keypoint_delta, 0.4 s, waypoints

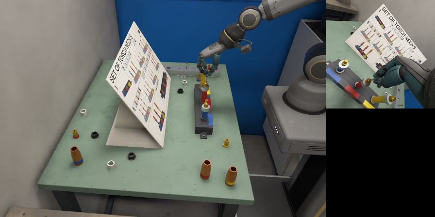R 151 455 736, 0 100 0, -100 0 9, 0, tips 12 32 105, 20 41 105, 5 47 106. Base. Camera 627, 0 64 77, 100 0 0

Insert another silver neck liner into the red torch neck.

R500527500505500499496500500t501504499i500501501m500498499 B500500500
